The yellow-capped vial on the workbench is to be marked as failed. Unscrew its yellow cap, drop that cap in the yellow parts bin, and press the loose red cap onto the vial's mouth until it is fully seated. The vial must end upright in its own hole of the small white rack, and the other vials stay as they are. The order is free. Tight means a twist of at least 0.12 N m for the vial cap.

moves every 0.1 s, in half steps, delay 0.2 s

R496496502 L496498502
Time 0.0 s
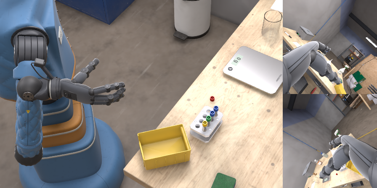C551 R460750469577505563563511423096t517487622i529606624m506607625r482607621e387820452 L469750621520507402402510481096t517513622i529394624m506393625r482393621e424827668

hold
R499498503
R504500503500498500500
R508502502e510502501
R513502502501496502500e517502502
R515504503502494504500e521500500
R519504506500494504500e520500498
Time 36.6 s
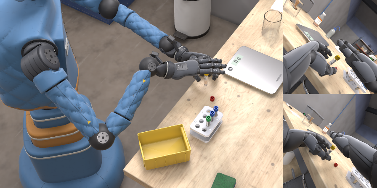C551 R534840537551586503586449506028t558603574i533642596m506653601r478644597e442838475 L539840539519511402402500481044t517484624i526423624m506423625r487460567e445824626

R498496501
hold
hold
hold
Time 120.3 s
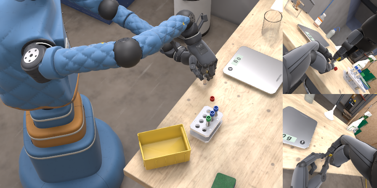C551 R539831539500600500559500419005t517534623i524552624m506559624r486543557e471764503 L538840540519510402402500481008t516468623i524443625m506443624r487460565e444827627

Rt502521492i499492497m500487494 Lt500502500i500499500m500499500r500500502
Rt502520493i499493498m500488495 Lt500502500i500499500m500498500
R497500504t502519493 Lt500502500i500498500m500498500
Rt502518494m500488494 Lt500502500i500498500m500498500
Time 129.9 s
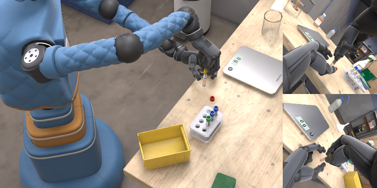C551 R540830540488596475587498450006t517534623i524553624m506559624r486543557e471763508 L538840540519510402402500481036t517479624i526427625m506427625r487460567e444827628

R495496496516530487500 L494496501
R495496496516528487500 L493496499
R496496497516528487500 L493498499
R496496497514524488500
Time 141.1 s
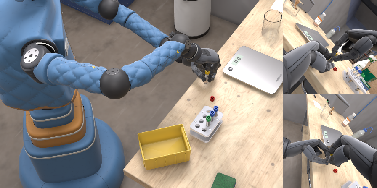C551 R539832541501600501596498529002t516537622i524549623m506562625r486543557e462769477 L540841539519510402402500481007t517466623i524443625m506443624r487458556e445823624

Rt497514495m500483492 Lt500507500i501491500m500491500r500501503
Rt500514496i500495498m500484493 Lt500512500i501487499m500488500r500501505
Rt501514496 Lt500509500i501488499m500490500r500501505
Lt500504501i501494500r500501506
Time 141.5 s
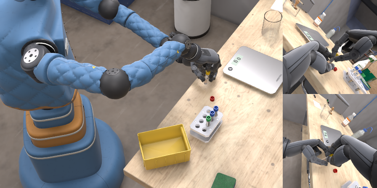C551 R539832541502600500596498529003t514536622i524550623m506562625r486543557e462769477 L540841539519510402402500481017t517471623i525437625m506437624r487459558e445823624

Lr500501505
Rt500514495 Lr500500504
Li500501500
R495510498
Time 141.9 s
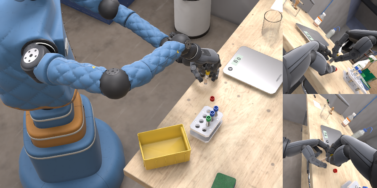C551 R539832541501600500596498529001t515536623i523546622m506561625r486543557e462769477 L540841539519510402402500481032t517477624i526428624m506429624r487460565e445823624

Rt500510497i500499500m500488495
R492506502t500504499m500496499 L495496503
R489502506t500499500i500501500m500501500 L494496506
R489498506t500499500i500502500 L495496507
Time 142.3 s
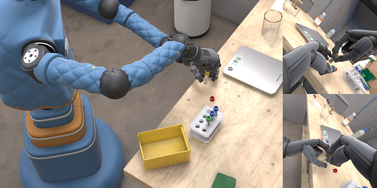C551 R539832541501600500596498529002t515536623i523546622m506561625r486543557e462769477 L540840539519510402402500481032t517477624i526429624m506429624r487460566e445823624

R493494504t500499500i500503500m500502500 L493496508
Rt500498500i500503500m500502500 L493496508
R496492502t500495500i501508501m500505500r500499502 L491496509
Rt501489500i501515502m500510499r500499505 L490494507
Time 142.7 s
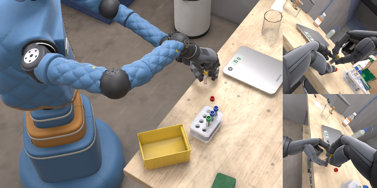C551 R538832541501600500596499529007t515533623i524549622m506564625r486543557e462768477 L540841540519510402402500481032t517477624i526429624m506429624r487460566e445824626

Rt501488500i502520502m500510499r500498506 L492496507
Rt501492500i502516502m500505500r500498506
Ri501510501r500499505
hold
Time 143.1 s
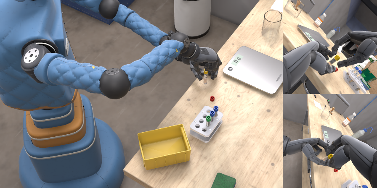C551 R538831541501600500596499529034t516521623i526569624m506574624r487541563e462768477 L539840541519510402402500481032t517477624i526429624m506429624r487460566e445825628

Rr500500502
Ri500501500
hold
hold
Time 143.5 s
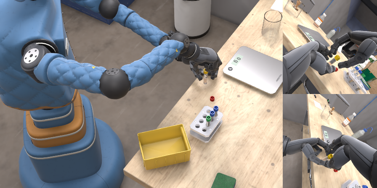C551 R538831541501600500596499529037t516520623i526573625m506574625r487540566e462768477 L539840541519510402402500481032t517477624i526429624m506429624r487460566e445825628

hold
R501496497 L494498506t500496500i500504500m500505500
R504494495500506500500 L492498507
R504494498500534500500e513508516 Lt500499500i500501500m500501500
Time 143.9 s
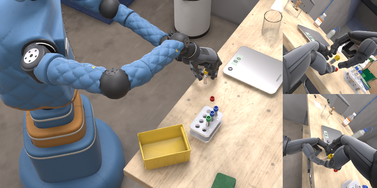C551 R538831541501600500596499529037t516520623i526573625m506574625r487540567e462768477 L539840541519510402402500481031t517477624i526429624m506429624r487460566e445825628

R501496502498566501500e520518532 Lt500494499i500501500m500501500
R499498503500586500500 Lt500499500
R499498503500598500500 L495496503t500494498i500503499m500503499r500500499
R501496502499604498500e536492592 Lt500501500i500501500m500501500r500500501
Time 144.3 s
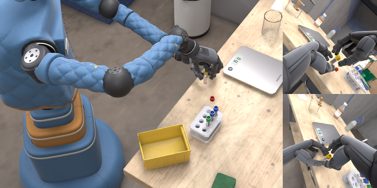C551 R539831540500600501599500487037t516520623i526573625m506574625r487540567e465770482 L539841541519510402402500481022t517471623i525433624m506433624r487460566e444826628

R500496500497608499500
R498494501497588499500 Lr500500501
R496496502500546500500
L493496499
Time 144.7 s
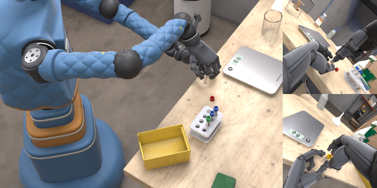C551 R540831540500600500564500423037t516520623i526573625m506574625r487540567e472770500 L539841542519510402402500481021t517472623i525433624m506434624r487460567e445826629

hold
R496498502
R496498502
Rt500504500i500495500m500494500
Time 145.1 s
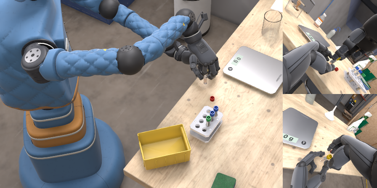C551 R540831540500600501560500420037t516520623i526573625m506574625r487540567e472770501 L539841541519510402402500481022t517472623i525433624m506434624r487460567e444826629

R498496501
Rt500504500i500495500m500494499
Rt500503500i500495500m500494500
Rt500503500i500495500m500495500
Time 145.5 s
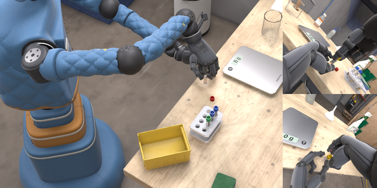C551 R540831540500600500560500420029t516523623i526569625m506568625r487540567e472770501 L539841542519510402402500481022t517472623i525433624m506434624r487460567e444826629

Rt500503500i500495500m500495500
Rt500504500i500495500m500495500
Rt500504500i500495500m500495500
Rt500504500i500495500m500495500 L496496500
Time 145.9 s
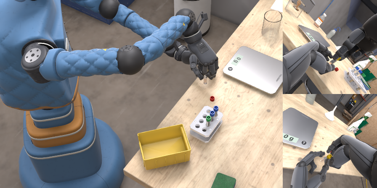C551 R540831540500600500560500420018t517527623i525562625m506561625r487540567e472770502 L539841541519510402402500481022t517472623i525433624m506434624r487460567e444826629

Rt500504500i500495500m500495500
Rt500499500i499495500m500500499 L494496501
Ri499494500m500500499
Rt500504499i500499499m500497499
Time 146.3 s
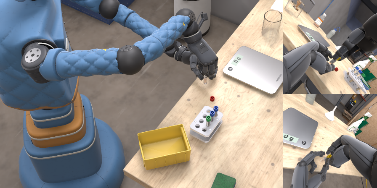C551 R540831540500600500560500420012t517530624i524557625m506558626r487540567e472770502 L539841541519510402402500481022t517472623i525433624m506434624r487460567e445826628

Rt501511498i500497498m500493498r500500498
Rt502515496i500496497m500492497r500500497
Rt501513497i500496498r500500497
Rr500500497
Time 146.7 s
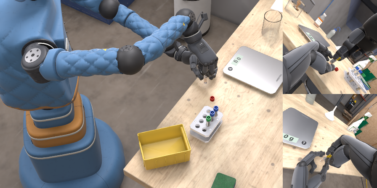C551 R540831540500600500560500420009t517531623i524554624m506557625r487540565e472770502 L539841541519510402402500481022t517472623i525433624m506434624r487460567e445826628

Rr500500497
Rm500492496r500500497
hold
Rr500500497
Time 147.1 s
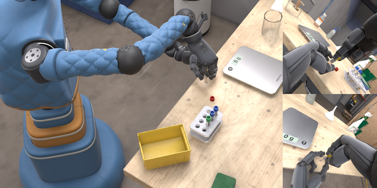C551 R540831540500600500560500420008t517532623i524554624m506557625r487540561e472770502 L539841541519510402402500481022t517472623i525433624m506434624r487460567e445826628

hold
hold
Ri500497499r500501499
hold
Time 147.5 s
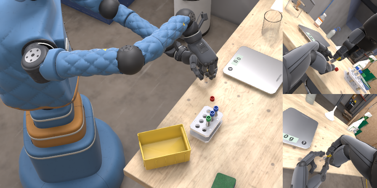C551 R540831540500600500560500420008t517532624i524554624m506557625r487540558e472770502 L539841541519510402402500481022t517472623i525433624m506434624r487460567e445826628

hold
R499500503r500501499 L495494503
R499504503 L497494504
R502504504 L499494507
R505504504t500513496i500496499m500491496r500501499 L499496507
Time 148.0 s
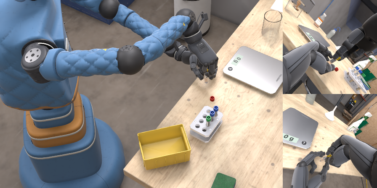C551 R540831540501600500560500420008t517532623i524554624m506557625r487542557e472770502 L539841542519510402402500481022t517472623i525433624m506434624r487460567e445826628

Rt500515496i500495499m500490496 L498496505
Rt500516495i500495498m500489495
R496502502
hold
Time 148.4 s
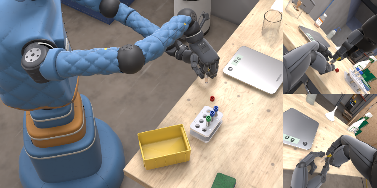C551 R541831541501600500560500420007t517532623i524553624m506557625r486543556e473771503 L540840542519510402402500481022t517472623i525433624m506434624r487460567e445825629

Rt501520493i500494498m500487494r500500501 Lt500498500i500502500m500502500
R496504502t502529488i499489496m500483491 Lt500496500i500504500m500505500
Rt502530487i499489495m500482490 Lt500496500i500504500
Rt502530487i499489495m500481490 Lt500496500i500504500m500505500
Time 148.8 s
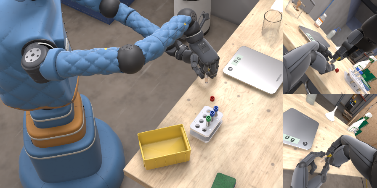C551 R541831541501600500560500420006t517533623i524553624m506557625r486543556e473771503 L540840542519510402402500481020t517471623i525435624m506435624r487460567e445825629

Lt500501500i500504500m500505500
R496504500 Li500504500m500505500
Li500505500m500500499
Li500505500m500499499
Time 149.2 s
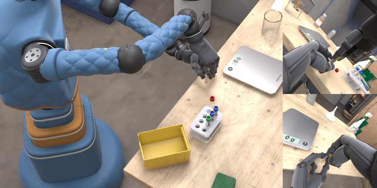C551 R541831541501600500560500420005t517533623i524551623m506557625r486543557e473771503 L540840542519510402402500481013t517470624i525440625m506441625r487460567e445825629

Lt500499500i500501500m500502500
Lt501487497i500505498m500507498r500500498
Lt503476492i499511495m500513495r500500497
Ri499491496m500480489 Lt504469487i499516493m500516492r500500497
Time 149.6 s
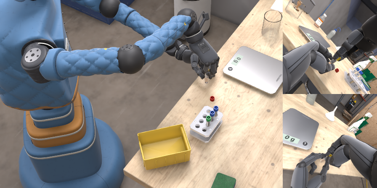C551 R541831541501600500560500420005t517533623i524551623m506557625r486543557e473771503 L540840542519510402402500481012t517470624i524442625m506442625r487460567e445825629

Lr500500497
Lt504470487i499516493m500516492r500500497
R496506502 Lr500500497
Lr500500497
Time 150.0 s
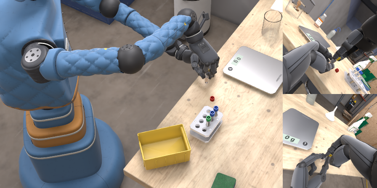C551 R541831541501600500560500420005t517533623i524551623m506557625r486543557e473771503 L540840542519510402402500481008t516467623i524443624m506443624r487460563e445825629

R496508502 L496498500
Lr500499497
R496510500
hold
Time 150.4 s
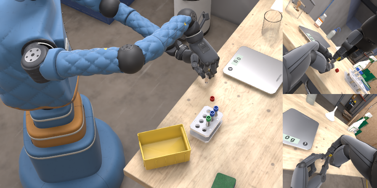C551 R541831541501600500560500420005t517533623i524551623m506557625r486543557e473771503 L540840542519510402402500481008t516467623i524443624m506443624r487459560e445824629

Lr500499498
R496512500
hold
Ri499492497m500479488
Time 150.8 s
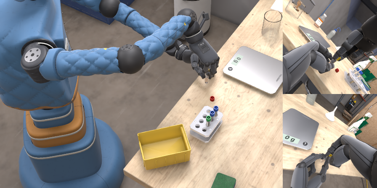C551 R541831541501600500560500420005t517533623i524551623m506557625r486543557e473771503 L540840542519510402402500481008t516467623i524443624m506443625r487458556e445824628

hold
R496512500
hold
R496512500498492501500 L495498498
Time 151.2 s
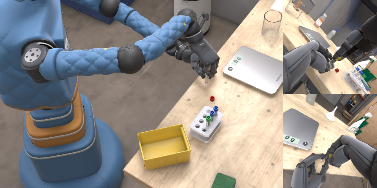C551 R541831541501600500560500420005t517533623i524551623m506557624r486543557e473771503 L540840542519510402402500481008t516467623i524443624m506443625r486458556e445824628

R495514503498454501500e494498467
R495514503501414502500e481496426
R492514502501396502500e474506410 L495498496
R492514502501392502500e473516417
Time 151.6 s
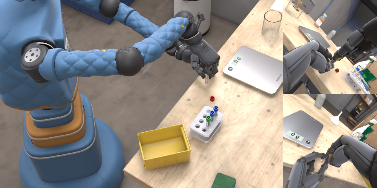C551 R541832541501600500582499443004t518533623i524552624m506557624r486543557e470769495 L540841543519510402402500481007t516467623i524443624m506443625r486458556e445824628

R493512504498400501500t499529487m500481489e473512433
R492512502500408500500e480512451
R492512502500428500500
R493510504500464500500t496527488m500481490 L494498497
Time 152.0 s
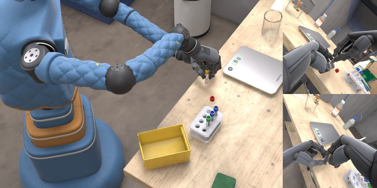C551 R541832541501600499600499506003t521535622i524552624m506556624r486543557e466770482 L540841542519510402402500480007t517467623i524444624m506444624r486458556e445824628

Lt503481492i499510497m500509496
Rt497527488i500495498 Lt503487495i499508497m500504498r500500501
Lt502492497i500505498m500502499
R493506499 Lt502495498i500503498m500500499r500500502
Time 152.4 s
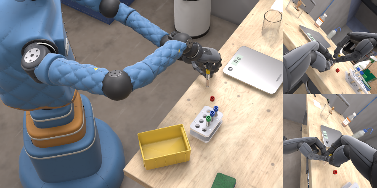C551 R541832542502600499596499529002t519535622i524549623m506558624r486543557e463772478 L540841543519510402402500481000t517457620i524448623m506452622r486458556e445824628

R494504494i500497498m500477487 Lt501504501i500495501m500492502r500501504
R493504488 L494492501t500515503i501486502m500484503r500501505
R492504486501500502500 Lt500520503i501488501m500480502r500501505
R492504486 Li501487500m500486501r500501506
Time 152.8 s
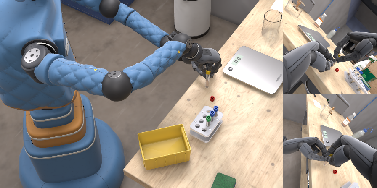C551 R540832541502600499596499529002t517536622i524549622m506559625r486543557e463772477 L540841542519510402402500481000t517459621i524445624m506446623r487458560e445824628

R493504488i500498500
R493504492
hold
hold
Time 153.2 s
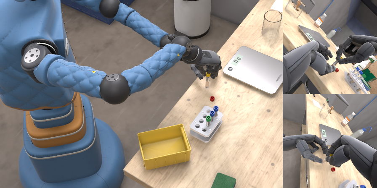C551 R540832537502600500596499529002t517536622i524548623m506559625r486543557e461772474 L540841542519510402402500481032t517477623i526429624m506429624r487460566e445824628

hold
R495502498t499521492i500499500m500481490
R494498497t499508498m500492497
R494498497t500499500i500501500m500500501
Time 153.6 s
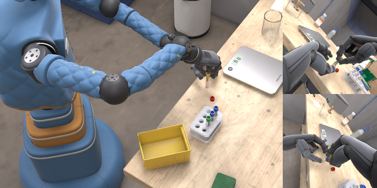C551 R540832537501600500596499529002t517536622i524548623m506559625r486543557e461772474 L540841542519510402402500481032t517478623i526429624m506429625r487460566e445824628

R495496498m500501500
R497494499t500499499i500503500m500501499
R499494498t500499499i500503500m500502499
Rt500496500i501508501m500504499r500500501
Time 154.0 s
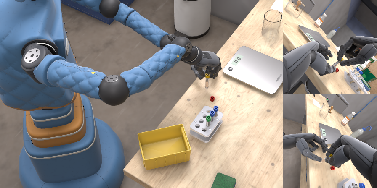C551 R539831536501600500596499529006t517533623i524549623m506561626r486543557e461772473 L540841542519510402402500481032t517478623i526429624m506429625r487460566e445824628

Rt500489501i502521502m500510499r500499505
R496496502i502517501r500499505
Rt500494501i501511501m500505500r500499505
Ri500504500r500499505
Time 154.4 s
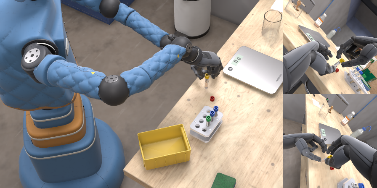C551 R540831536501600500596499529028t517524623i525567624m506570624r487542561e461772473 L540841542519510402402500481032t517478623i526429624m506429625r487460566e445824628

Rr500499504
Ri500501500
hold
R496498500t500505500i500497500m500495500
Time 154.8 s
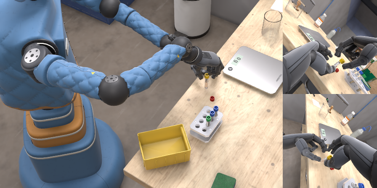C551 R540831536501600500596499529033t517522624i526571624m506571625r487541566e461772473 L540841542519510402402500481032t517478623i526429624m506429625r487460566e445824628

R496498497i500496500
R495496496t500505500i500496500m500495500
Rt500504500i500496500m500495500
Rt500504500i500496500m500495500
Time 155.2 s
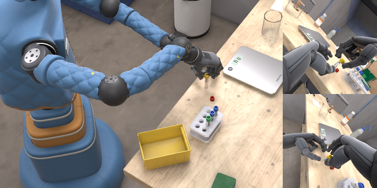C551 R539831535501600500596499529024t517527624i525567624m506566625r487541566e460772473 L540841542519510402402500481032t517478623i526429624m506429625r487460566e445824628

Rt500504500i500496500m500494500
Rt500504500i500496500m500494500
Rt500504500i500496500m500494500
Rt500499500i500496500m500500499
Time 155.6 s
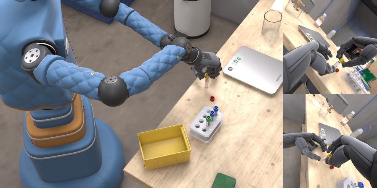C551 R539831535501600500596499529014t517531624i525562624m506560625r487541566e460772472 L540841542519510402402500481032t517478623i526429624m506429625r487460566e445824628

Ri500496500
Ri500496500
Ri500495500
Rt500501500i500495500
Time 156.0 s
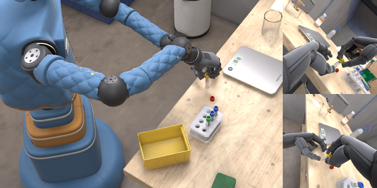C551 R539831535501600500596499529013t517530624i524558625m506560624r487541566e460772473 L540841542519510402402500481032t517478623i526429624m506429625r487460566e445824628

Rt500503499i500500499
Rt501508498i500499499m500498499r500500499
Rt501508498r500500497 L494494501
Ri500497499m500497499 L493494499
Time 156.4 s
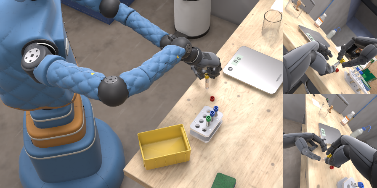C551 R539831535501600500596499529011t517530624i524555624m506560624r487541566e460772473 L540841542519510402402500481032t517478623i526429624m506429625r487460566e445824628

Rt500507499i500496499m500496499r500500497 L492496498
Rt500508498i500495498r500500497 L492496498
R496492502m500496498 L494496497
R497488504t501509498m500494498r500500497 L494496497
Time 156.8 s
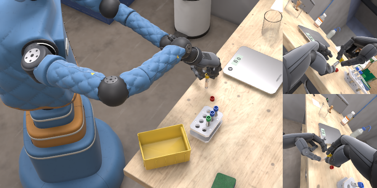C551 R539831535501600500596499529009t517533623i524555624m506560624r487541562e460772473 L540840541519510402402500481032t517478623i526429624m506429625r487460566e445825628

R498490508 L494496497
R496494514t501510497i500496499r500501497 L492496498
R497496515 L492496498
R497498515r500501498 L492496498
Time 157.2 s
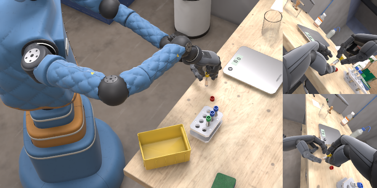C551 R539830536501600500596499529008t517533624i524555624m506559625r487541559e460772473 L540840540519510402402500481032t517478623i526429624m506429625r487460566e445824627

R499502510i500495498m500494497r500501499 L494494497
R497504504
R496504502
R496504502 L494496501
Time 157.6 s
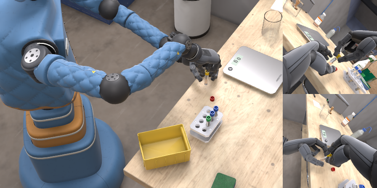C551 R539830538501600500596499529008t517533623i524555624m506559624r486542557e461772475 L539840539519510402402500481032t517478623i526429624m506429625r487460566e445825626

hold
hold
hold
R496498502t501505499i500498500m500497499
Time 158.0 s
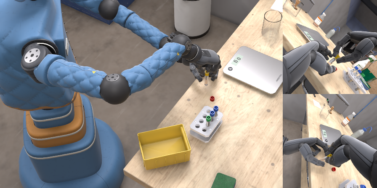C551 R539831538501600500596499529008t517533623i524554624m506559624r486543557e462772475 L539840539519510402402500481032t517478623i526429624m506429625r487460566e445825626

Rt500501500i500499500m500499500
R497496504t500499500i500501500m500501500
Rt500499500i500502500m500502500
Rt500498500i500502500m500502500
